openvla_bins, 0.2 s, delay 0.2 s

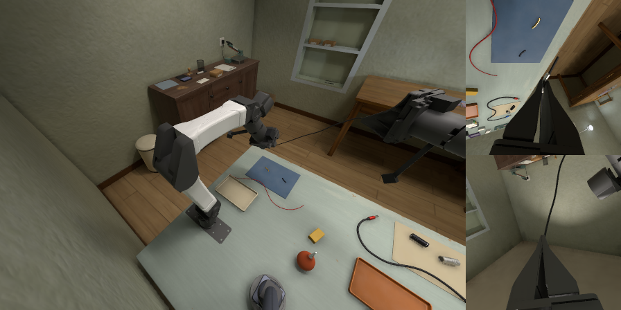R 333 -83 408, -35 -58 73, -94 25 -24, 0. L 122 -34 680, 56 47 68, 39 -88 28, 6. Camera 648, 0 -71 -71

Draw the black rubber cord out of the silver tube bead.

135 125 122 124 134 132 0 117 132 142 125 120 122 0
